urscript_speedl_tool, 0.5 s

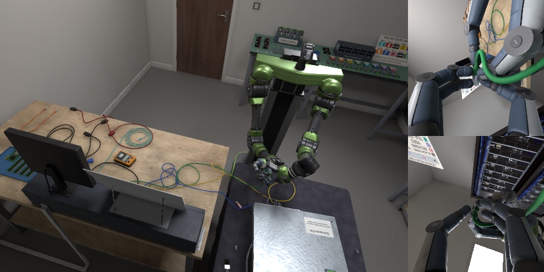R 373 964 727, -41 -43 -80, 82 21 -54, 16, tips 0 -18 145, 12 16 146, -12 16 146. L 360 948 710, -93 27 25, 14 88 -45, 7, tips 0 12 129, 12 -12 130, -12 -11 129. Base. Camera 2107, 6 70 71, 100 -8 0

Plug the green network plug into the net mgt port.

speedl(in_tool([0.000, 0.000, 0.000, 0.00, 0.00, 0.00]), a=5) # right
rq_move(255) # right
set_thumb([0.000, 0.021, -0.002]) # right
set_index([0.000, 0.000, 0.000]) # right
set_middle([0.000, -0.032, -0.010]) # right
speedl(in_tool([0.000, 0.000, 0.000, 0.00, 0.00, 0.00]), a=5) # left
rq_move(255) # left
set_thumb([0.000, 0.000, 0.000]) # left
set_index([0.000, 0.000, 0.000]) # left
set_middle([0.000, 0.000, 0.000]) # left
set_base([0.000, 0.000, 0.000])
